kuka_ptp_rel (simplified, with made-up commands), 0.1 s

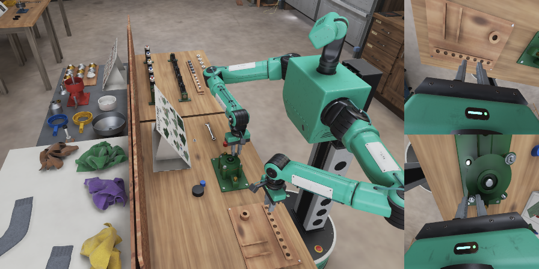R joints 77 23 -93 120 75 -89 2, 411 -20 100, 0 0 -100, 100 9 0, 20. L joints 112 78 -122 132 -94 79 -123, 403 358 157, -1 0 -100, 5 -100 0, 24. Torso joints 692. Base. Camera 818 1016 1083, -17 -76 -62, -98 22 1

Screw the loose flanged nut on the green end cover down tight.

R: PTP_REL {A1 1.07, A2 -0.11, A3 -1.06, A4 -0.10, A5 0.62, A6 1.02, A7 -11.37}
